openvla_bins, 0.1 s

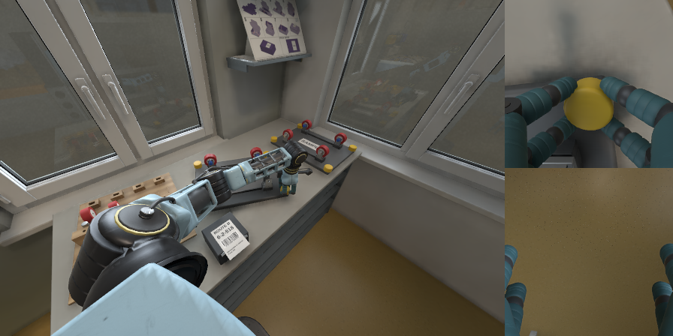R 328 675 277, 0 75 66, 57 -54 62, 112, tips 19 -66 131, 19 66 131, -19 66 131, -19 -66 131. L 148 94 754, 0 66 75, 6 75 -66, 17, tips 19 16 129, 19 -17 130, -19 -17 130, -19 17 130. Base. Head 44 41. Camera 1265, 0 -76 -65

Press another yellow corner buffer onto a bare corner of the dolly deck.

128 128 128 128 128 128 255 128 128 128 128 128 128 128 128 128 128 128 128 129 129 129 128 128 128 4 128 131 131 128 121 134 128 120 134 128 135 133 128 128 128 128 128
